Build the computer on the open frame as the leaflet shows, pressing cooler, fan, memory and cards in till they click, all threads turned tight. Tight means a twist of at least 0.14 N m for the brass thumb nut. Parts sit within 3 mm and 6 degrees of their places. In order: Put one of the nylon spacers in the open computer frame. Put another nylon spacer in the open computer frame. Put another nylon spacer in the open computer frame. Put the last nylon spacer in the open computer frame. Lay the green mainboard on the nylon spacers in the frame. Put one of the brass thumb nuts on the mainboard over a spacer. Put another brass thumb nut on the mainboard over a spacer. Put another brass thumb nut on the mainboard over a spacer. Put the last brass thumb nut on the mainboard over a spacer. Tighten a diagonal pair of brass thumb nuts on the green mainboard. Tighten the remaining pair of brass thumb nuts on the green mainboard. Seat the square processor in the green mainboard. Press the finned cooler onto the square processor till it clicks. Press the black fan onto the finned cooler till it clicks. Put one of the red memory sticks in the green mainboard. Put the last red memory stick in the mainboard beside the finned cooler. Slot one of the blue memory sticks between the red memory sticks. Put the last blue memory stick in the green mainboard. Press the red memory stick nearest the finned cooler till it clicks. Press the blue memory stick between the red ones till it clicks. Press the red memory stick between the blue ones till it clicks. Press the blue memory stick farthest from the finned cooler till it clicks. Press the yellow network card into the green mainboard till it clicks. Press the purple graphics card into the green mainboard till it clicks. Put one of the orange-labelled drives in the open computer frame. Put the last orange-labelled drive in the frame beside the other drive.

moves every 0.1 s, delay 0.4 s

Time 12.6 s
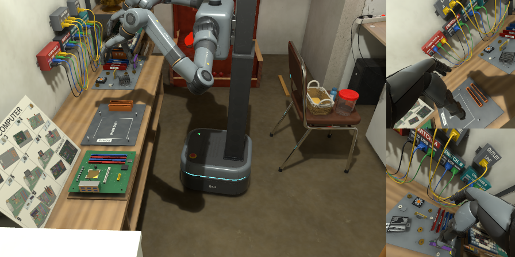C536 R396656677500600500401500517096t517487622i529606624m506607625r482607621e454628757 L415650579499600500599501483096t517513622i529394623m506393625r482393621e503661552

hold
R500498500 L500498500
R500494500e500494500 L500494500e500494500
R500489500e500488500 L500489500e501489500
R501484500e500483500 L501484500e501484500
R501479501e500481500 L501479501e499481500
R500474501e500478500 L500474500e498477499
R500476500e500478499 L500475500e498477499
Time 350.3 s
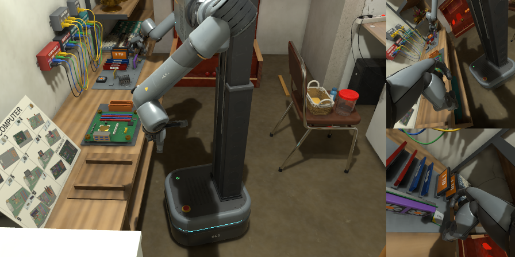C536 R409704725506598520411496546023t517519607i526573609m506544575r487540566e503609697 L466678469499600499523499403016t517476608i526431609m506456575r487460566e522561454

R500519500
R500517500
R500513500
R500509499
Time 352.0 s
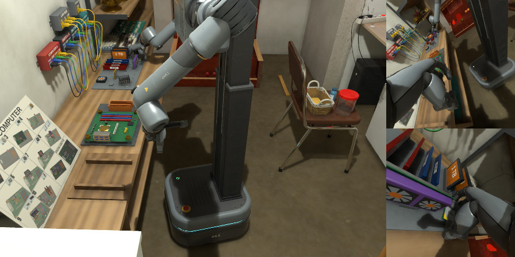C536 R409716725505598519411495545018t517521607i526569609m506544574r487540566e502620693 L466678469499600499523499403016t517476608i526431609m506456575r487460566e522561454

R500500500m500500497r500500497
R500495501e499492504
R500488501t500503499m500500497r500501498
R500481500
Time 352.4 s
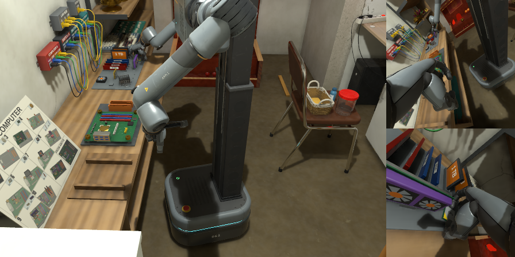C536 R409716725505598519411495545018t517522608i526569609m506544570r487540562e502620693 L466678469499600499523499403016t517476608i526431609m506456575r487460566e522561454

R500478498
R500477497m500501499r500501499
R500478495500499500500
R499479492
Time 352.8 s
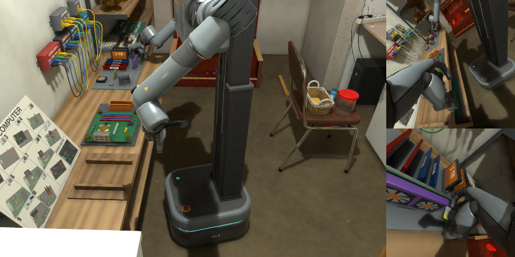C536 R409713725505598519411495545018t517522608i526569609m506544567r487540559e502617694 L466678469499600499523499403016t517476608i526431609m506456575r487460566e522561454

R499481489
R499481483
R498482476500499500500e503486503
R498486464500498500500e502491502
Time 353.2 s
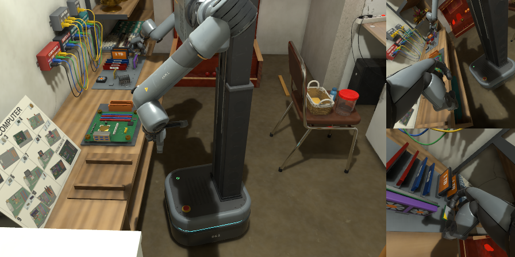C536 R409704724504598519411495545018t517522608i526569609m506545565r487542558e504609697 L466678469499600499523499403016t517476608i526431609m506456575r487460566e522561454

R498491453500498500500e501499500
R497496447500498500500
R496498445500498499500
R497500445500498499500
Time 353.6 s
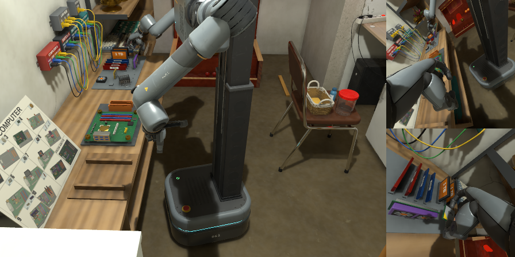C536 R408696717504598519410495544018t517522608i526569609m506545565r487542558e506603698 L466678469499600499523499403016t517476608i526431609m506456575r487460566e522561454

R497500446500497500500e490516497
R497500445499497500500e487517497
R497500446499498500500e484521495
R497500446500498500500
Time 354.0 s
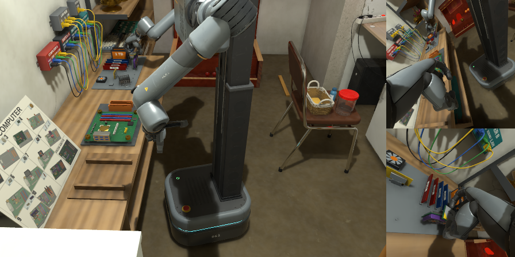C536 R407693695504598520409495541018t517522608i526569609m506545565r487542558e506606697 L466678469499600499523499403016t517476608i526431609m506456575r487460566e522561454

R496499445500497500500
R496500445
R497500446499498499500e479531484
R497500445500497499500e477531481
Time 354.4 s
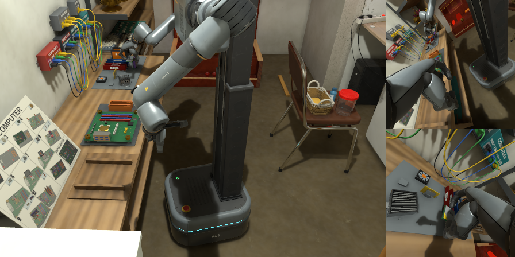C536 R406693671503598520408495538018t517522608i526569609m506545565r487542558e500614696 L466678469499600499523499403016t517476608i526431609m506456575r487460566e522561454

R497500445500497500500e477532477
R497500445499497500500e477532473
R497500446e477530470
R497499446500498500500
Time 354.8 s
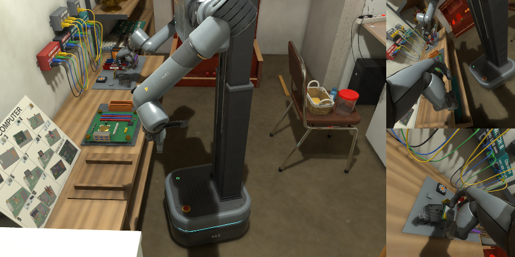C536 R405693648503598520407495535018t517522608i526569609m506545565r487542558e492627689 L466678469499600499523499403016t517476608i526431609m506456575r487460566e522561454

R497499445500497500500
R497500445
R497500445499498500500e476519460
R498499446500497500500e476515460
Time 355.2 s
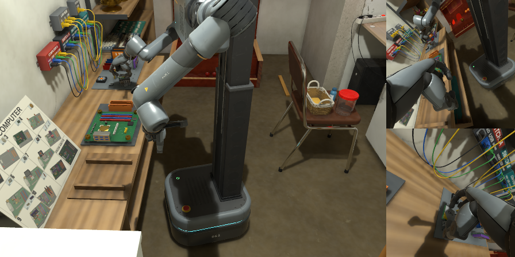C536 R404693624502598520405495532018t517522608i526569609m506545565r487542558e482641678 L466678469499600499523499403016t517476608i526431609m506456575r487460566e522561454

R498499445500497500500e478512458
R497500446e480510456
R497499445499498500500e481507455
R497499445499497500500e483503455
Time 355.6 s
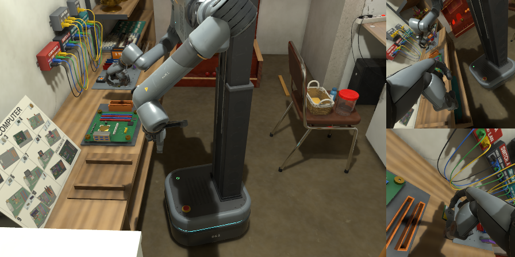C536 R402693601501598520404495529018t517522608i526569609m506545565r487542558e473651661 L466678469499600499523499403016t517476608i526431609m506456575r487460566e522561454

R497499446500497500500e484500454
R497500447500498500500e485497454
R498500447499498500500e487494454
R497504449499498500500e489491457
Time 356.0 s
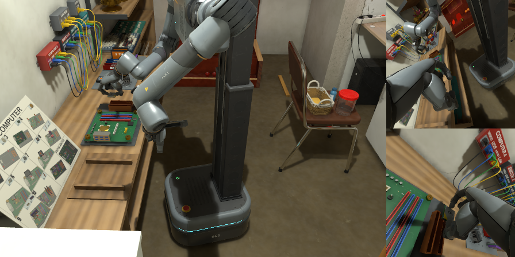C536 R401693577501598520403495526018t517522608i526569609m506545565r487542558e463656642 L466678469499600499523499403016t517476608i526431609m506456575r487460566e522561454

R498510454499497500500e491490461
R499521469e489490476
R499530486e491493489
R498528497e495497497
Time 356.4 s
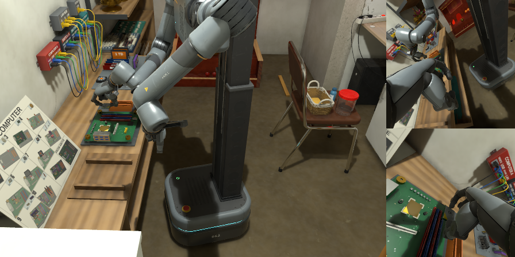C536 R400693554500598521403495522018t517522608i526569609m506545565r487542558e457654622 L466678469499600499523499403016t517476608i526431609m506456575r487460566e522561454

R499519501e496499500
R500509501e496500501
R500503501500500500500
hold
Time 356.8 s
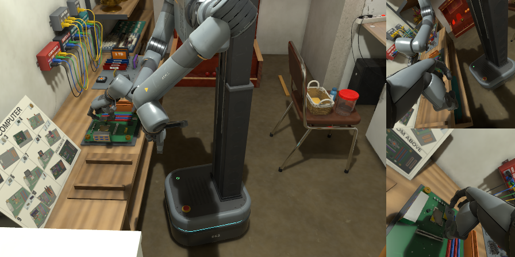C536 R399701539500598521402495520018t517522608i526569609m506545565r487542558e453650610 L466678469499600499523499403016t517476608i526431609m506456575r487460566e522561454

hold
R500503500
R499506500499500501500
R498508500
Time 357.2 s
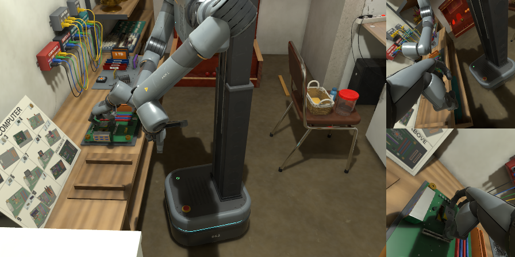C536 R399706539500598520402495520018t517522608i526569609m506545565r487542558e452650610 L466678469499600499523499403016t517476608i526431609m506456575r487460566e522561454

R498507501499500500500
R499504500
hold
hold
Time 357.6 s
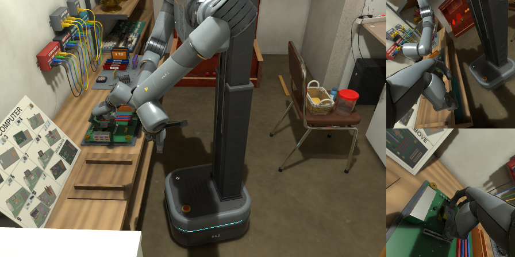C536 R399708539499598520402495520018t517522608i526569609m506545565r487542558e452650610 L466678469499600499523499403016t517476608i526431609m506456575r487460566e522561454

hold
hold
R500501500
hold
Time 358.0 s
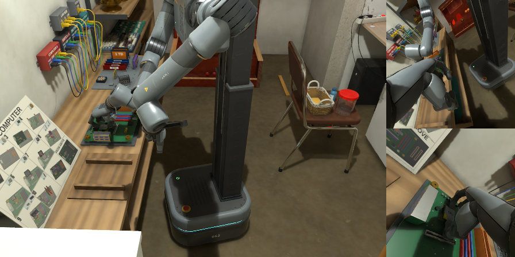C536 R398710539499598519402495520018t517522608i526569609m506545565r487542558e452650610 L466678469499600499523499403016t517476608i526431609m506456575r487460566e522561454

R500502500
R500502500499500500500
R500502500
hold
R500501501
hold
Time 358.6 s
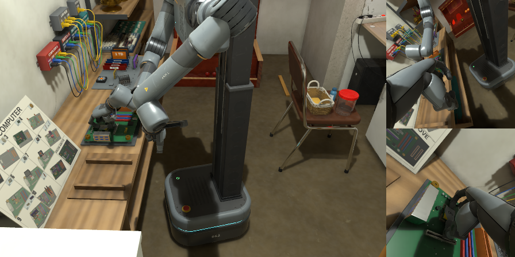C536 R398710539499598519402495520018t517522608i526569609m506545565r487542558e452650610 L466678469499600499523499403016t517476608i526431609m506456575r487460566e522561454

hold
hold
Rt500501500i500497499
Rt499500500i500499500
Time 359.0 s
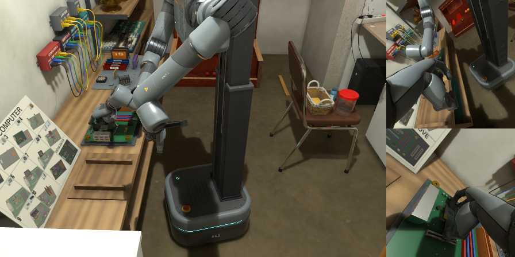C536 R398711539499598518402495520018t517522608i526569609m506545565r487542558e452650610 L466678469499600499523499403016t517476608i526431609m506456575r487460566e522561454

Rt500499500i500501500
Rt500498500i500502500
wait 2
R501498500
R501494500
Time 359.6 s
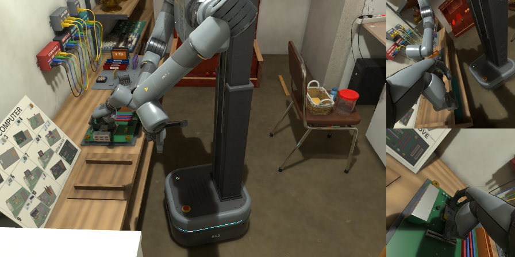C536 R398711539499598518402495520019t517521608i526570609m506545565r487542558e452650610 L466678469499600499523499403016t517476608i526431609m506456575r487460566e522561454

R500489500i500501500m500500502r500500501
R500483500m500499505r500499505
R500482500m500499507r500499505
R500486500t500501500r500499505
R500491500m500500504r500499504
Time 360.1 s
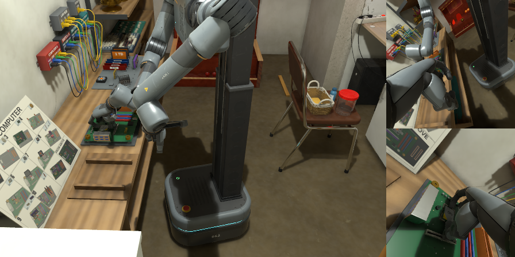C536 R398710539499598518402495520021t517520608i526571609m506545565r487542558e452650611 L466678469499600499523499403016t517476608i526431609m506456575r487460566e522561454

Rm500500503
Rr500500502
hold
hold
